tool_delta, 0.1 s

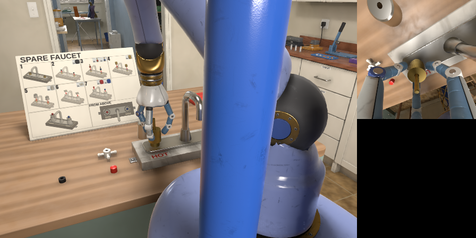R -75 364 719, 0 100 1, 78 0 -63, 44, tips 0 -30 146, 26 15 147, -26 15 147. Base. Camera 1290, 0 41 91, 100 1 0

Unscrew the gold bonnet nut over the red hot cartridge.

R500500500500500498490t500504500i495497500m505498500
